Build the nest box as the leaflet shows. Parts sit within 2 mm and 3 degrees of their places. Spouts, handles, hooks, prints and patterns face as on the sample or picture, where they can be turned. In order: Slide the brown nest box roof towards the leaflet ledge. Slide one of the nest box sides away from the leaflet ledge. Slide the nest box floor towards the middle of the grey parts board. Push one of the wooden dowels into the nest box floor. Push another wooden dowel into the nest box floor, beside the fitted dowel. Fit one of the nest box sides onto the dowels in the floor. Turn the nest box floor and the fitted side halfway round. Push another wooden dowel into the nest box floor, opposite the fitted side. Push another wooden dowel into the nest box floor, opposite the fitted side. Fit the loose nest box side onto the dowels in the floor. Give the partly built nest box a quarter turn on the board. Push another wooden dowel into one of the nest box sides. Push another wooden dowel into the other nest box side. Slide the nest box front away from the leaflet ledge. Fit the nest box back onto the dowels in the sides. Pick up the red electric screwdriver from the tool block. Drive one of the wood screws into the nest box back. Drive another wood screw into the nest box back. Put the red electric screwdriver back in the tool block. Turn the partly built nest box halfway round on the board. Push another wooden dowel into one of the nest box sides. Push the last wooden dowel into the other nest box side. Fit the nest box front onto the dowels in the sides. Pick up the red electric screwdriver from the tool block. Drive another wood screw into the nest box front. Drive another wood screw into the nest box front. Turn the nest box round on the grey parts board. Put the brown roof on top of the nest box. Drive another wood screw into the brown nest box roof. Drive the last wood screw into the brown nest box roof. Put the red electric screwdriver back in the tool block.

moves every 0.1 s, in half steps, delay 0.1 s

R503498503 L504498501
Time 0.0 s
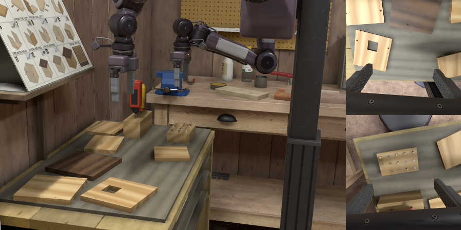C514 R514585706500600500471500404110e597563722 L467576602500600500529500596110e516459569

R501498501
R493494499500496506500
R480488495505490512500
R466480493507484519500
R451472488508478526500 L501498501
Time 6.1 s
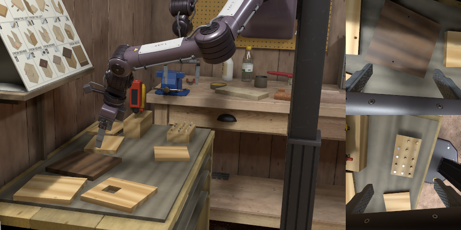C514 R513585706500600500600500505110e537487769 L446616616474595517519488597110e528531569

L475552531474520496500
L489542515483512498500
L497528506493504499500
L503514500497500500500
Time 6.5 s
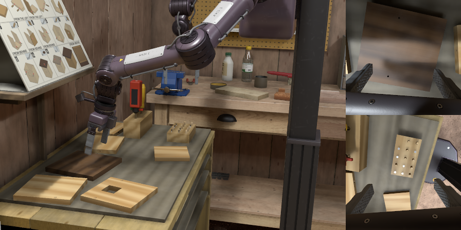C514 R513585706500600500600500505110e537487769 L442625621478597507529500596110e521535579

L501502501
hold
hold
hold
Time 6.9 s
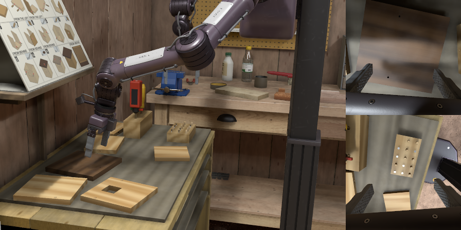C514 R514585706500600500600500506110e537487769 L442626621478597506528500596110e521536580

hold
L504496501
hold
L504496501
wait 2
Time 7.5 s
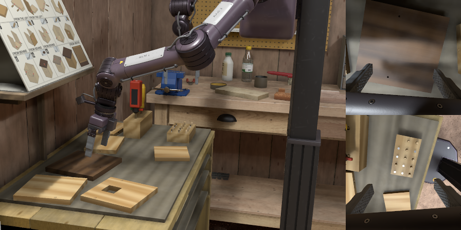C514 R514585706500600500600500506110e537487769 L442626621478597506528500596110e521536580

L503506500
L503518500
L504534501
L503542500
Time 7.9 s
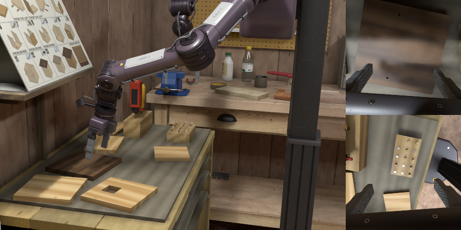C514 R514585706500600500600500506110e537487769 L442629621478597506528500596110e521536581

L503540500503500500500
L501530501501498501500
L497520506500496503500
L489514512502494504500
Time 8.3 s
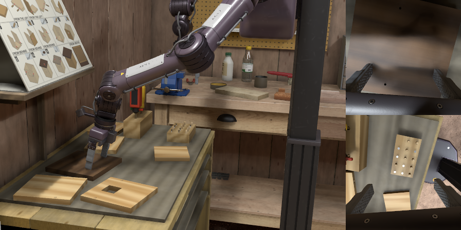C514 R514585706500600500600500506110e537487769 L442637621477597506527500596110e521539585

L471514523503486508500
L455514532504480514500
L448514540504478514500
L453514541502480515500
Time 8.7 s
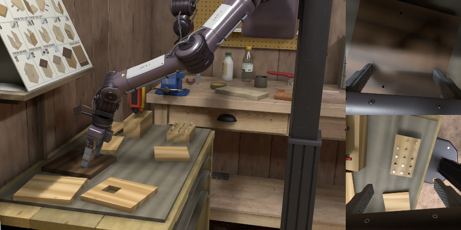C514 R514585706500600500600500506110e537487769 L435636625470595505516500599110e519540589

L467514537502488513500
L483514525502494510500
L495514514
L500514508
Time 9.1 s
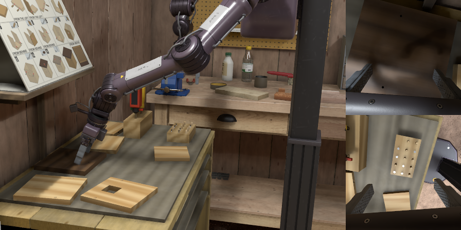C514 R514585706500600500600500506110e537487769 L428636631461592503508500600110e518541595

hold
hold
L503504505
L503492505
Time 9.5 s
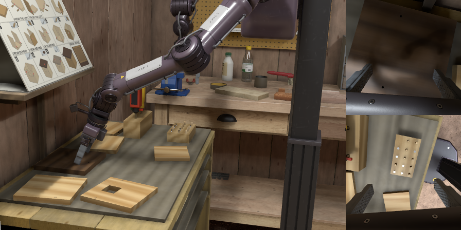C514 R514585706500600500600500506110e537487769 L428636631461592503508500600110e518542595

L503468505e496490486
L504442501
L506426500
R508498500 L507420498
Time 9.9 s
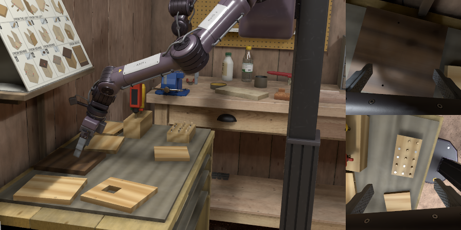C514 R513585706501600500600499505110e537487769 L428628632461592503508500600110e518540591

L503416500
L501416501
L500416503
L500416503
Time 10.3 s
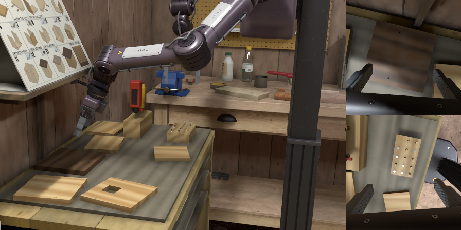C514 R514585706500600500600500506110e537487769 L428610631461592504508500600110e519537585

L501414501e481480497
L503416500
L496408502
L492402503
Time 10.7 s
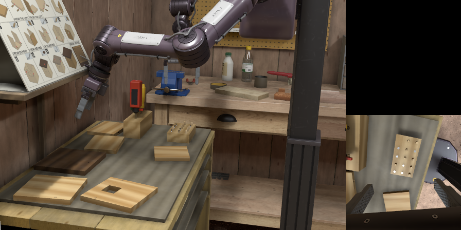C514 R514585705501600500600499506110e537487769 L430597631462592503509500600110e518534582

L507494504499500501500
L507492504500500503500
hold
hold
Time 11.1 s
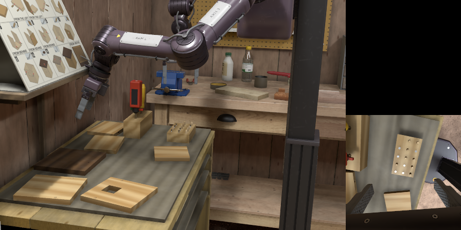C514 R513585706500600500600500506110e538487770 L431597631462592503509500600110e519535581

hold
L500498500
L508506500
L528518498496500502500
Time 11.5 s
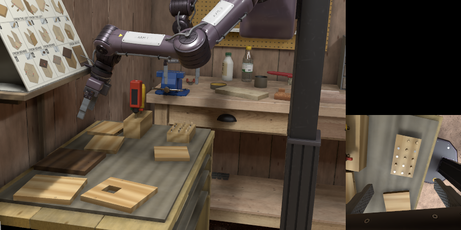C514 R513585706501600500600499506110e537487769 L432597631462593503509500600110e519535582

L547524505492500503500
L560518517484502509500
R504498501 L567506530474504517500
L576494544466504523500
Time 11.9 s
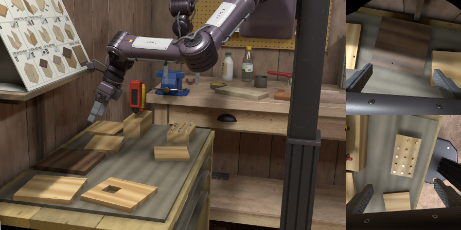C514 R514585706500600500600500506110e537487769 L442602633457590495510510599110e523537579

L579486550462506528500
L576484550462512528500
L565486545466516526500
L540498539477522522500
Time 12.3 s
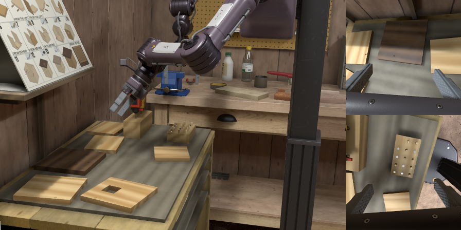C514 R514585706500600500600500506110e537487769 L458599644439576476512539591110e525538580

L514512532485526516500
L482530526495530506500
L452546529504532496500
L433554536512530487500
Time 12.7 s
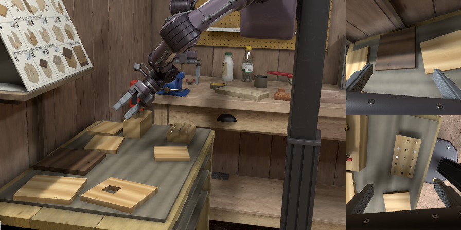C514 R514585706500600500600500506110e537487769 L458603651428567483525548584110e510525583

L426556546516524477500
L434552556518518468500
L448544564518512459500
L465534566516504455500
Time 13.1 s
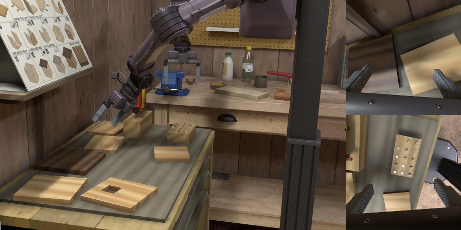C514 R514585706500600500600500506110e537487769 L440616663444583504548528583110e502521595

L482526567515500454500
L496524561512498457500
L503524548508496464500
L507522531504498477500
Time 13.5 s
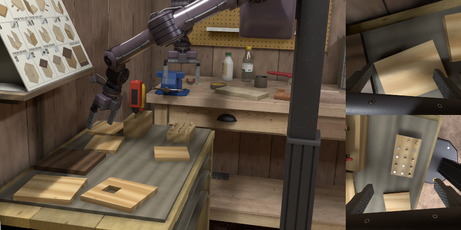C514 R514585706500600500600500506110e537487769 L437622675470595512552506585110e500524609

L506520514502498489500
L504514501
hold
hold
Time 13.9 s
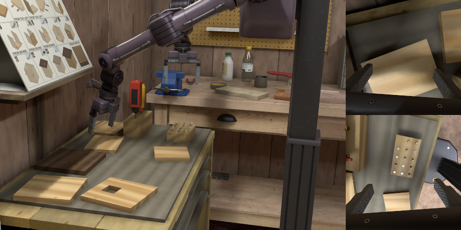C514 R514585706500600500600500506110e537487769 L438626679478597513551500586110e500525621

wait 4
L504498498
hold
hold
L504500498
L505508497
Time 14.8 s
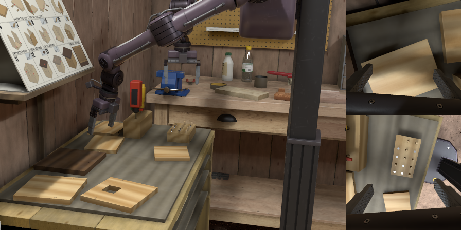C514 R514585706500600500600500506110e537487769 L438626678477597513551501586110e500525620

L507520498501502499500
L508534497
L508542497
L508542497
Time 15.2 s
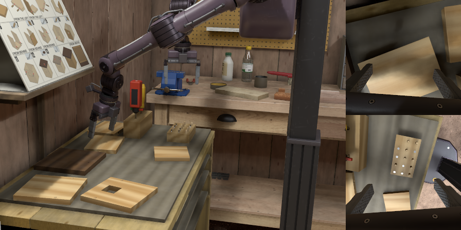C514 R514585706500600500600500506110e537487769 L438631678478597513552500586110e502527623

L508532500
L518518498500500497500
L535518494500500494500
L562518491495500488500e499506483
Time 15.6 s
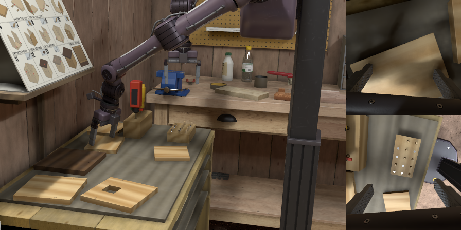C514 R514585706500600500600500506110e537487769 L439637678478597513552500586110e504530627

L583520486491500484500
L591520482490498481500
L591520477490496481500
L576520469490488481500
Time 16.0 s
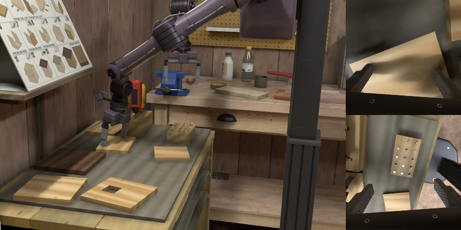C514 R514585706500600500600500506110e537487769 L452637677486599508551500586110e503530621

L569520457492482479500
L544520440495480485500
L524518428497484489500
L514518419498490493500
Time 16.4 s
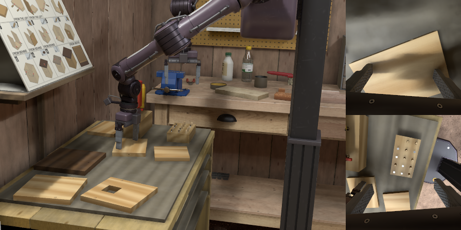C514 R514585706500600500600500506110e537487769 L464637669497600502541500591110e504532614

L511518416500496494500e506496449
L511518410e506492446
L511518413500498497500
L515520411500494497500
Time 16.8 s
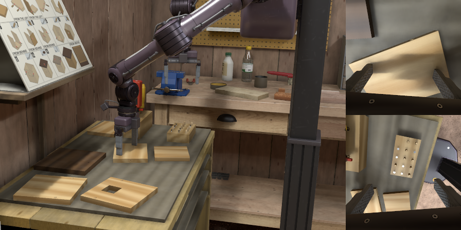C514 R514585706500600500600500505110e537487769 L465637653499600500537500593109e505530602

L517520416500488497500
L520520418500480497500
L521520420500474497500
L527520422501464496500
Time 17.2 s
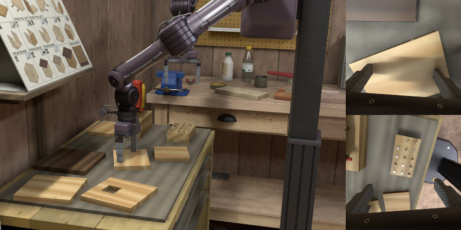C514 R514585706500600500600500506110e537487769 L467637636500600500529500596109e509528589

L529520426501456496500
L533520427501448496500
L535520432503442497500
L543520437501444496500e529496462
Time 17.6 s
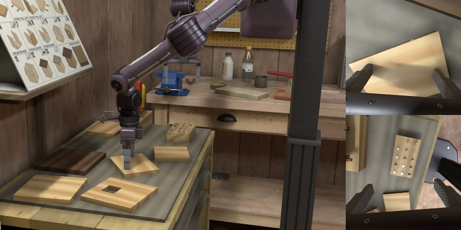C514 R514585706500600500600500506110e537487769 L470637621500600500497500600109e515527577

L551520441501448496500
L561520447503458497500
L567520455503468497500
L573520455504474496500
